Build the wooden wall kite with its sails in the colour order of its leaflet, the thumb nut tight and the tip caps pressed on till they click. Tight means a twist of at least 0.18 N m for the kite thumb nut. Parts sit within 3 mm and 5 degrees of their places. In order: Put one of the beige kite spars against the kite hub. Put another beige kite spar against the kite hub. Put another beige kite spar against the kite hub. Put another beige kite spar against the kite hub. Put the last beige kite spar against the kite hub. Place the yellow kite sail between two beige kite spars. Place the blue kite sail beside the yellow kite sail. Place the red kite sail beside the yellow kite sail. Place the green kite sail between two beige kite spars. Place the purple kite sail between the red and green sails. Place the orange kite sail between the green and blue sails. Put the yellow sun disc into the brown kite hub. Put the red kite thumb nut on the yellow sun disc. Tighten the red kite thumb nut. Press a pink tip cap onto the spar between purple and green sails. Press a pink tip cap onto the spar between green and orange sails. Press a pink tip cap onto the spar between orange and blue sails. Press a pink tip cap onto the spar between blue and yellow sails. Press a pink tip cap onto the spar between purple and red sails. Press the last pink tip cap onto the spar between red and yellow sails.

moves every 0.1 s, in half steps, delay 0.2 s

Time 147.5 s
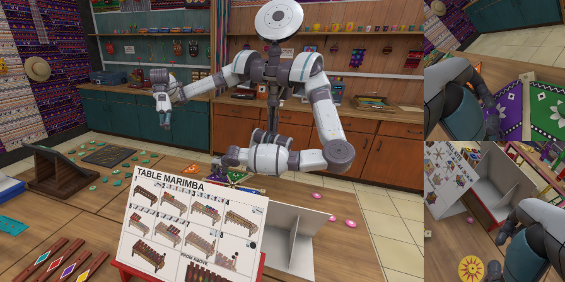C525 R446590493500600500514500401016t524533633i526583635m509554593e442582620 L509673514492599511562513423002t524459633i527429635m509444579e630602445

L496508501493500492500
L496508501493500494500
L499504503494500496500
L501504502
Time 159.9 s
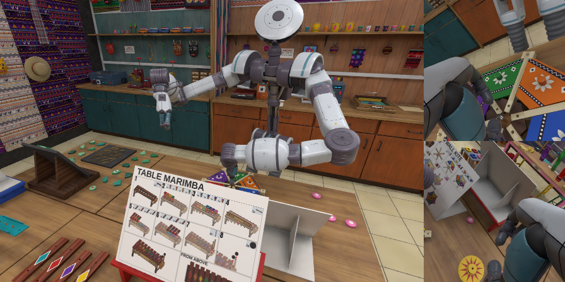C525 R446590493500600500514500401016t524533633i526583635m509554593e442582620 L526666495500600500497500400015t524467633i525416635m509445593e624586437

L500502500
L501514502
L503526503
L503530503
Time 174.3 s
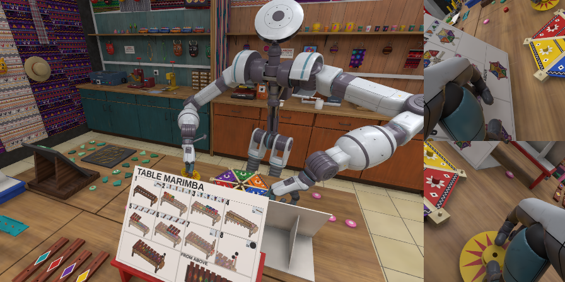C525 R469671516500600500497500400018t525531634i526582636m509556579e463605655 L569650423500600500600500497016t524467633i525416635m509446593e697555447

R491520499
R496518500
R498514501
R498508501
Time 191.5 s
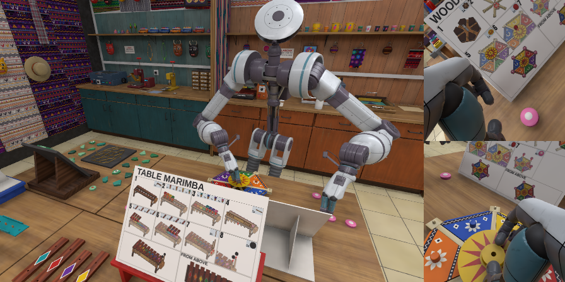C525 R537666495538592504501504400017t525532634i526583635m509556579e483633628 L617650421500600500567500575016t524468633i526417636m508446593e724603511

R501508502
R501512502499500498500
R500512500
R500512500
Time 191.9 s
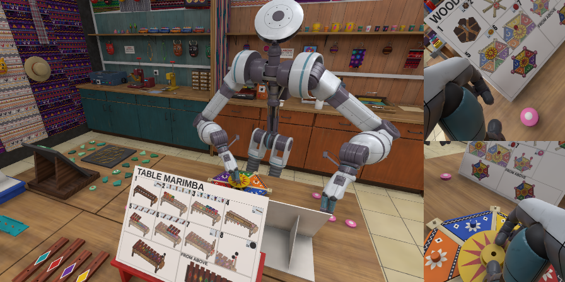C525 R537667495539592503501503400017t525532634i526583635m509556579e483633628 L617650421500600500567500575016t524468633i526417636m508446593e724603511

R500510500
hold
hold
hold
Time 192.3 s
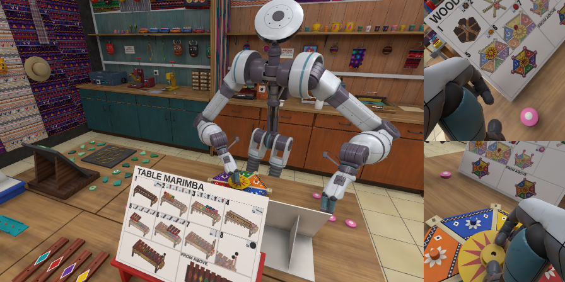C525 R537669496539592503501503400017t525532634i526583636m509556579e484633629 L617650421500600500567500575016t524468633i526417636m508446593e724603511

R500512500
R500524500
R500526500
R500518500
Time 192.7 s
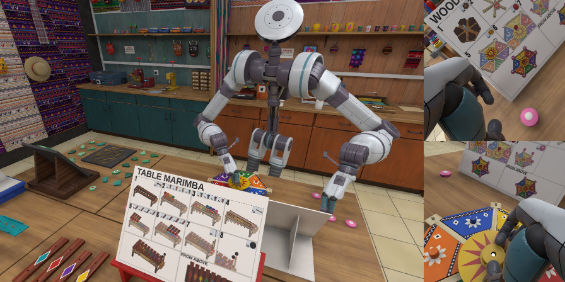C525 R537671496539592503501503400017t525532634i526583636m509556579e484633629 L617650421500600500567500575016t524468633i526417636m508446593e724603511

hold
R500506500
hold
hold
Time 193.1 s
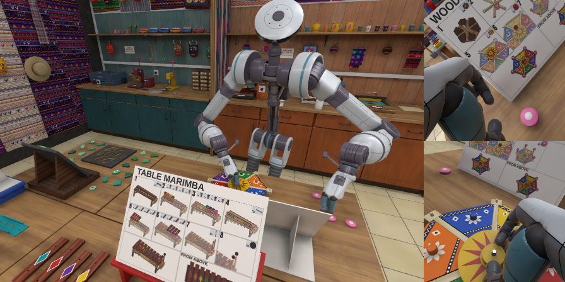C525 R537673495539592503501503400018t525532634i526583635m509556579e485634630 L617650421500600500567500575016t524468633i526417636m508446593e724603511

Rt500504498i500496499
R500504500t499500500i500499500
R500502500t500499500i500501500
hold
R500498500t500498500i500502500
R500496500t500498500i500502500
R500492500t500495500i499506500m500500501
R503486501500500506500t500493502i499508501m500499507
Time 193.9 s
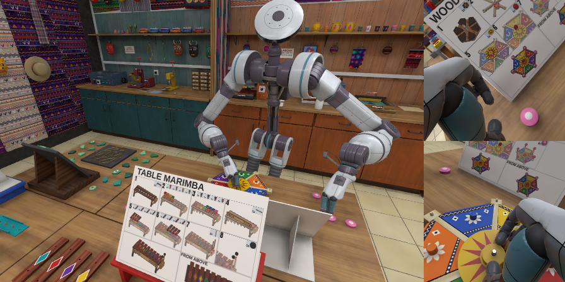C525 R537673495539592503501503400020t525530634i526584635m509556579e484634629 L617650421500600500567500575016t524468633i526417636m508446593e724603511

R507474502498500533500t499494502i498508502m500498509
R513462501495498562500m500498509
R515446499495500566500m500500507e500504444
R508424499497500542500e483492444
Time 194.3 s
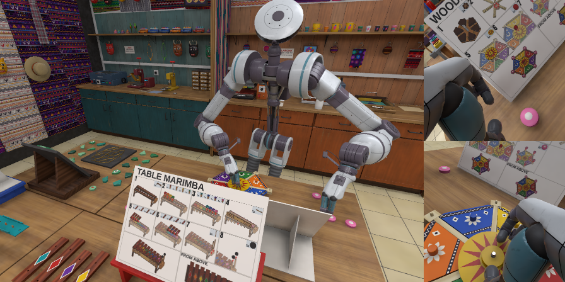C525 R537669496525597502501502400030t524523635i524593637m509554586e485635626 L616650421500600499567500575016t524468633i526417636m508446593e724603511

R502414499m500501503e479486455
R498430501501500504500e485490465
R497452499m500500501
R502480499
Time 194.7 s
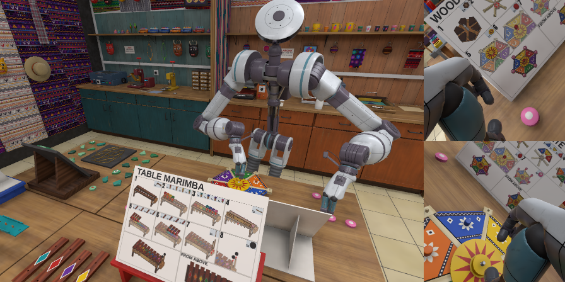C525 R537654495500600500501500400032t524522636i524594637m509555592e482633617 L617650420500600500567500575016t524468633i526417636m508446593e724603511

R502494499
hold
hold
hold
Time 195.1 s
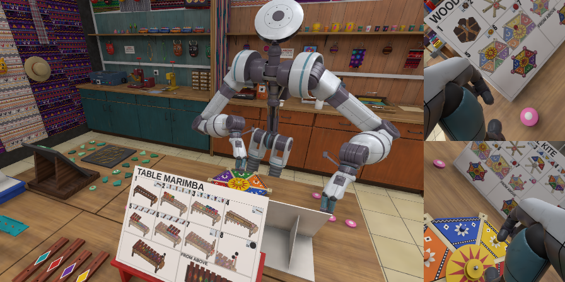C525 R537650495500600500501500400032t524522636i524594637m509554593e482633615 L617650421500600500567500575016t524468633i526417636m508446593e724603511

B500499501
B500496502
B500493503
B500490504
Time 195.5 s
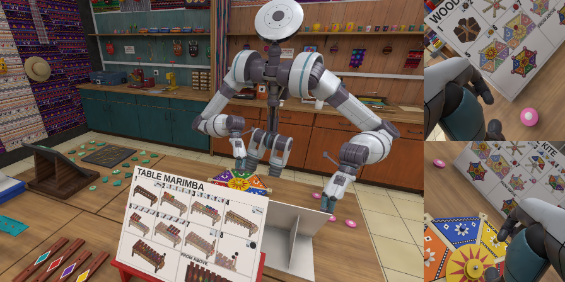C525 R537650495500600500501500400032t524522636i524594637m509554593e481633615 L617650421500600500566500575016t524468633i526417636m508446593e724603511

B501487505
B501484506
B501481507
B500479509
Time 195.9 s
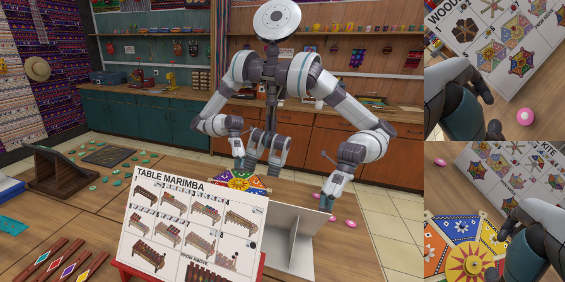C525 R535650498500600500502500400032t524522636i524594637m509554593e477633617 L615650424500600500566500576016t524468633i526417636m508446593e721603516

B501477510
B501475511
B501473511
B501471512
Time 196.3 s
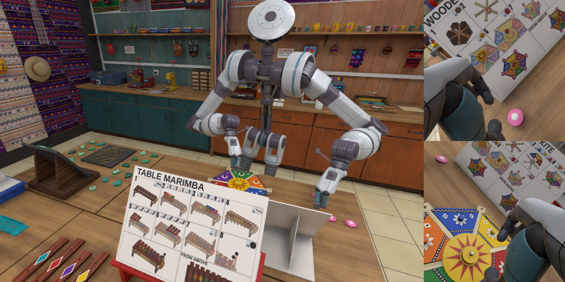C525 R530650502500600500505500400032t524522636i524594637m509554593e469633620 L613650430500600500564500577016t524468633i526417636m508446593e715603526

B501468513
B502466514
B502465514
B502464515
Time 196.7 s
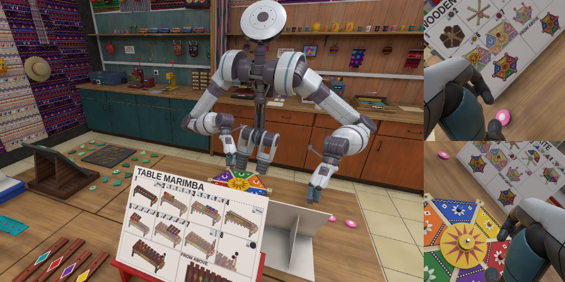C525 R523650508500600500508500400032t524522636i524594637m509554593e457633623 L608650439500600500561500579016t524468633i526417636m508446593e707603539

B501463516
B502461516
B502460516
B502460517
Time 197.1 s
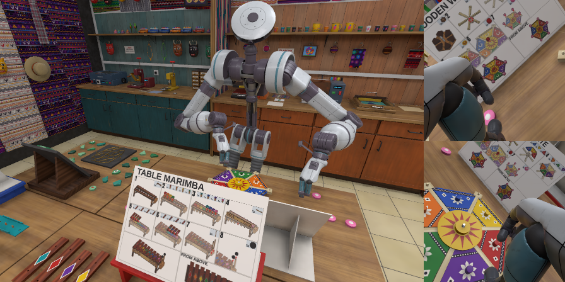C525 R515650514500600500513500401032t524522636i524594637m509554593e443633627 L603650449500600500557500582016t524468633i526417636m508446593e697603554

R498500500 B502459517
B502459517
B502459517
B502459517
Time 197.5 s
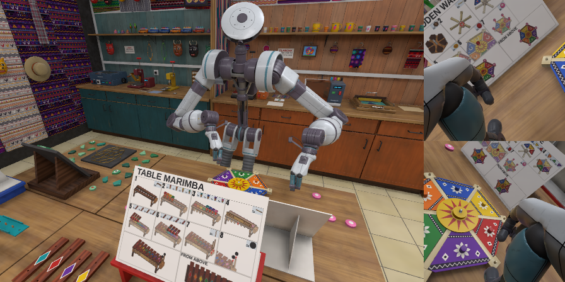C525 R504650521500600500518500402032t524522636i524594637m509554593e428633630 L595650461500600499553500585016t524468633i526417636m508446593e684603570

B502459517
B501459517
B501460517
B502461516
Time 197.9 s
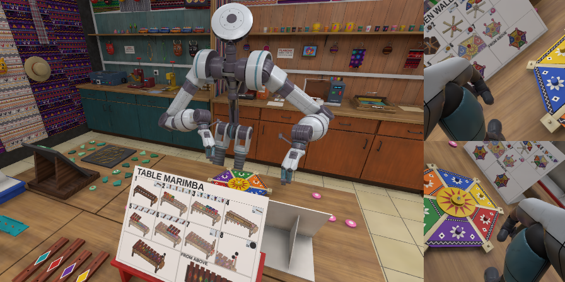C525 R494650528500600500523500403032t524522636i524594637m509554593e412633632 L588650472500600499549500587016t524468633i526417636m508446593e672603585

B502462516
B502463515
B502464515
B501466514
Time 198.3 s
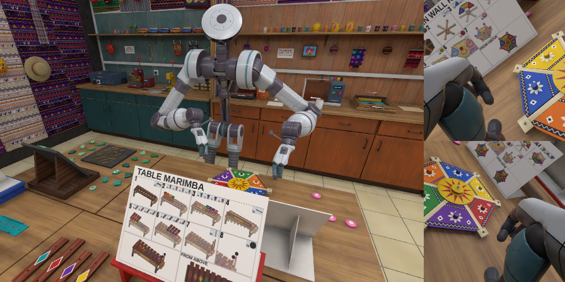C525 R484650533500600500527500404032t524522636i524594637m509554593e397633634 L581650482500600499544500590016t524468633i526417636m508446593e659603599

B501468513
B501469512
B501471512
B501474511
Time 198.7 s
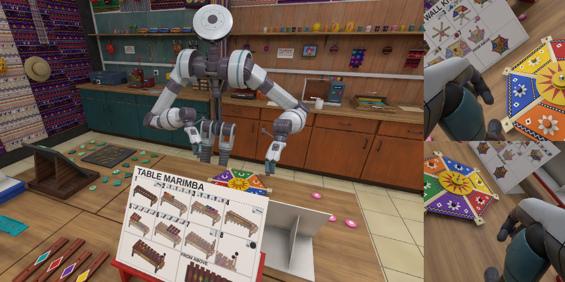C525 R475650538500600500531500405032t524522636i524594637m509554593e384633635 L574650491500600499541500591016t524468633i526417636m508446593e647603610

B501476510
B501478509
B501481508
B501483507
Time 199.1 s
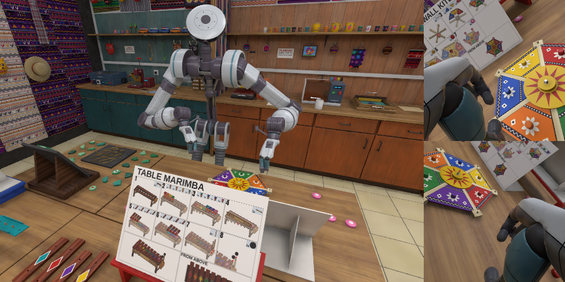C525 R468650541500600500534500406032t524522636i524594637m509554593e375633635 L568650497500600499538500593016t524468633i526417636m508446593e638603618

B501486506
B500489505
B500491504
B500494502
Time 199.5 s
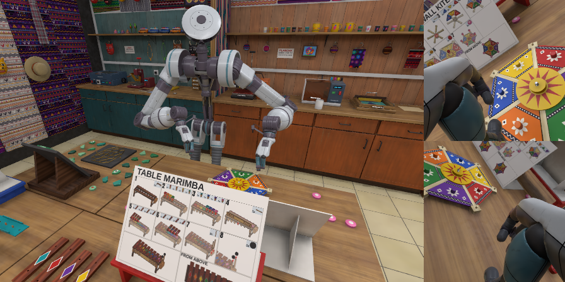C525 R464650543500600500536500407032t524522636i524594637m509554593e369633635 L564650501500600499536500593016t524468633i526417636m508446593e633603623

hold
hold
hold
hold
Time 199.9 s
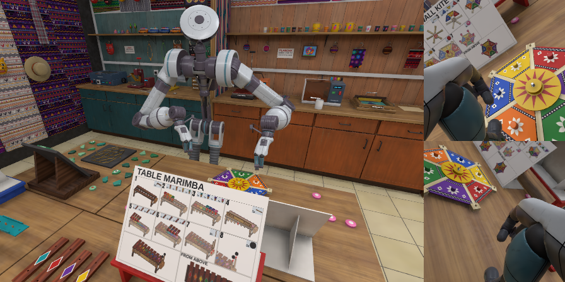C525 R462650543500600500536500407032t524522636i524594637m509554593e368633635 L563650502500600499536500593016t524468633i526417636m508446593e632603624

hold
hold
R472500510 L468502498t500502500i499498500
R444500520 L434506494t500505500i499494499
